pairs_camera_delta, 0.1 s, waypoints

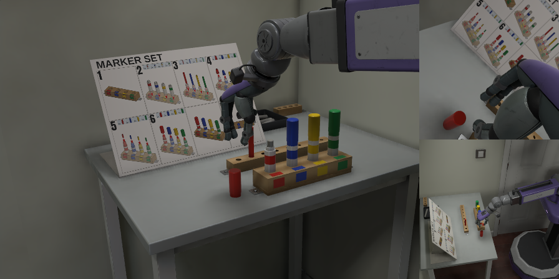R 56 -8 896, 5 94 33, -56 -25 79, 29, tips 15 25 122, 23 68 123, 6 70 123, -8 32 79, -18 32 70. Base. Camera 425, -5 -94 -33

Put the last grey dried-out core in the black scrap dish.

position x=+38 y=-24 z=+8 rotation rx=-0.1 ry=-0.2 rz=-0.2 grip=+1 thumb thumb_x=+0 thumb_y=+1 thumb_z=+0 index index_x=+0 index_y=+1 index_z=+0 middle middle_x=+0 middle_y=-1 middle_z=+0 ring ring_x=+0 ring_y=+0 ring_z=-1 little little_x=+0 little_y=+0 little_z=+1 | base forward=+0 left=+0 turn_left=+0.0
